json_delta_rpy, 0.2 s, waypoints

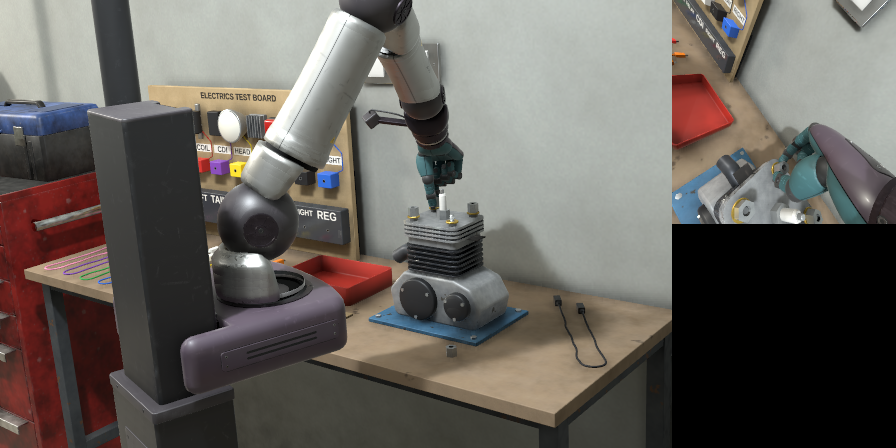R 532 205 1017, -1 -2 -100, 77 64 -2, 3, tips 15 34 124, 16 60 124, 7 44 63, -10 42 56, -22 41 51. Base. Camera -523 -1169 1451, 50 82 -26, 84 -54 -7

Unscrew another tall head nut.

{"arm": {"position": {"x": 1.8, "y": -1.7, "z": 2.3}, "rotation": {"roll": 1.1, "pitch": 0.1, "yaw": 31.5}, "grip": 0.00, "thumb": {"thumb_x": 2.0, "thumb_y": 17.9, "thumb_z": -6.6}, "index": {"index_x": 3.1, "index_y": -17.1, "index_z": -6.0}, "middle": {"middle_x": 0.0, "middle_y": 0.0, "middle_z": -0.2}, "ring": {"ring_x": -0.4, "ring_y": 0.4, "ring_z": -0.2}, "little": {"little_x": 0.4, "little_y": 0.0, "little_z": -0.2}}, "base": {"forward": -0.1, "left": 0.1, "turn_left": 0.0}}
